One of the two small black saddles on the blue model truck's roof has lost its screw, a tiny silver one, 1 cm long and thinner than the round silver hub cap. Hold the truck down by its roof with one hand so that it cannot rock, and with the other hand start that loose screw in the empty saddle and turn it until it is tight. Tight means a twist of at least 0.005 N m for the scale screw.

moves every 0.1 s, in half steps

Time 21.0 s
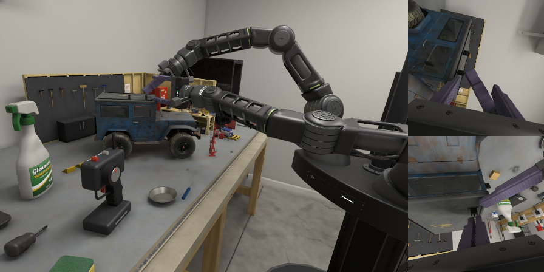C518 R442534484432564464547500412004e569477489 L452529483417500556501400501071e575537394

hold
R500498500
R500496500
hold
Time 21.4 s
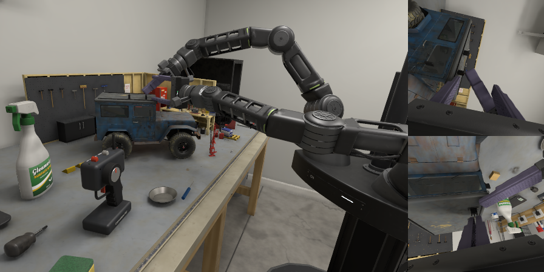C518 R442534484433565464547500412004e569477489 L452529483417500556501400501071e575537394

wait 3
R500498500501500502510
R500498500501500502507
hold
hold
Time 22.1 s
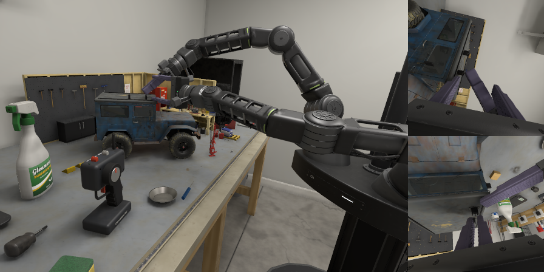C518 R442534485432564465547501412011e569477489 L452529483417500556501400501072e575537394

R503500496498500501500
R503500496491494509500
R501498497487488518500
R502496499484486522500
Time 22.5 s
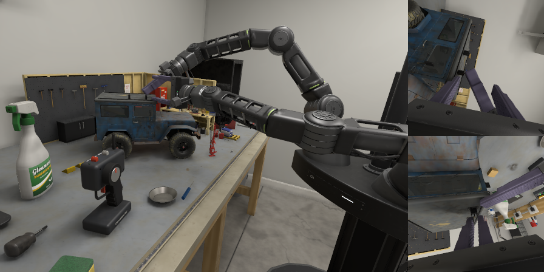C518 R442534484430559460550499413011e570477492 L452529483417500556501400501071e575537394

R504494498483486523500
R502496499483486523500
R501498497483486523500
R501500497483486523500
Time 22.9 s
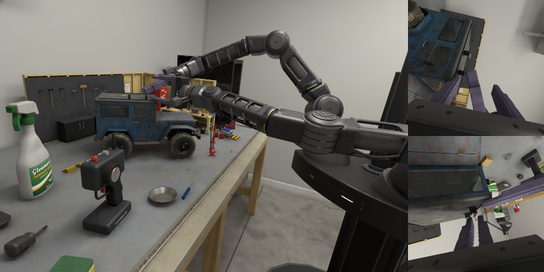C518 R442533484427539444560498420011e569480498 L452529483417500556501400501071e575537394

R502500499483486523500
R502500499483486523500
R501500497483486523500
R501500497483486523500
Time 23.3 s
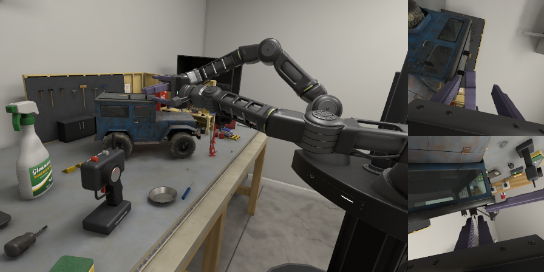C518 R442534484428521434568498426011e564488503 L452529483417500556501400501071e575537394

R504502498483488520500
R502502499489492513500
hold
hold
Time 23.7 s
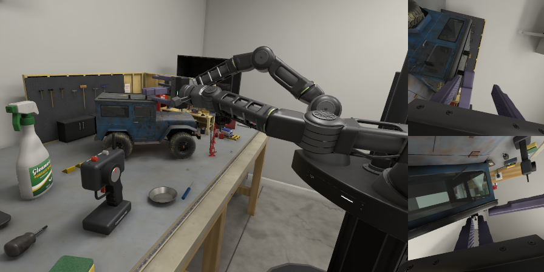C518 R442534484432505427573500432011e560494506 L452529483417500556501400501071e575537394

hold
R497500504
R493500504
R484500490
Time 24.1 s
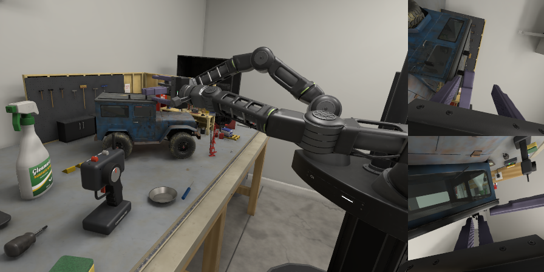C518 R442534484432505427573500432012e560495506 L452529483417500556501400501071e575537394

R474502475
R468502469
R471502470
R487502475
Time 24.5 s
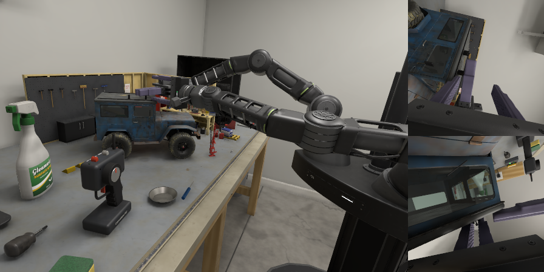C518 R436534478432505427573499432011e556498504 L452529483417500556501400501071e575537394

R507500483
R522498500
R530496518
R535498529
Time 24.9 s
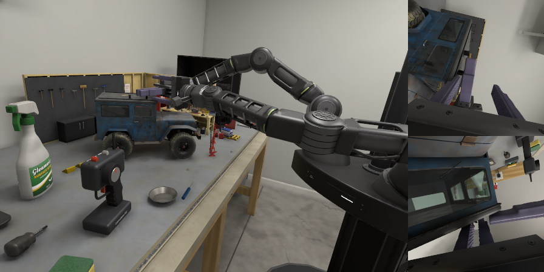C518 R439534479432505427573500432011e559495505 L452529483417500556500400501071e575537393

R532496531
R514498522500500500500
R493500513
R478502496
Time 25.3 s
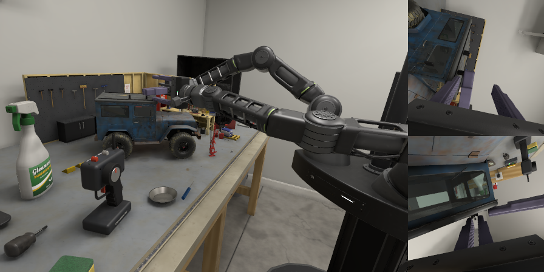C518 R442534484432505427573500431011e560495506 L452529483417500556501400501071e575537394

R473500478
R468500469
R471500470
R489500474
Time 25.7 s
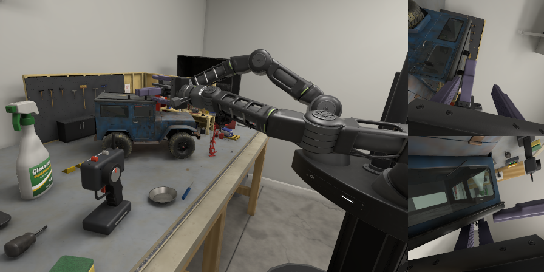C518 R436534478432505427573500432011e557498504 L452529483417500556501400501071e575537394

R507500483
R523498501
R529498521
R535498527
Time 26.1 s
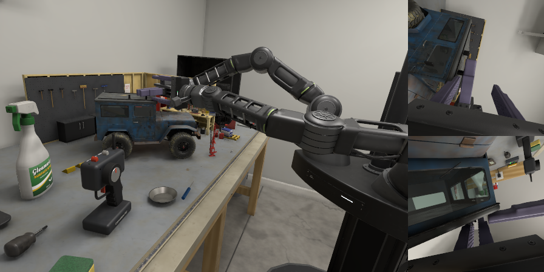C518 R439534479431505427573500431012e559495505 L452529483417500556501400501071e575537394

R531496529
R514498522
R494498514
R479502495
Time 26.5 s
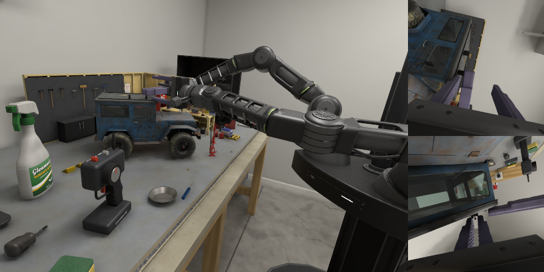C518 R442534484432505427573500431011e560495507 L452529483417500556501400501071e575537394

R473502478
R468502469
R471500470
R490500476
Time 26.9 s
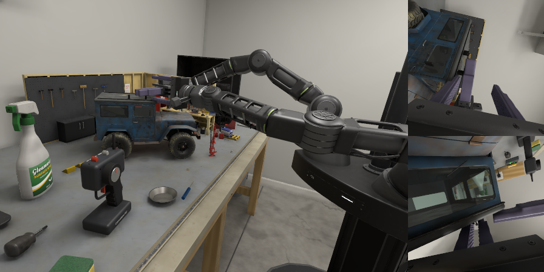C518 R436534478432505427573500432012e557498505 L451529483417500556501400501071e575537394

R509500482
R522498500
R530496518
R535496529
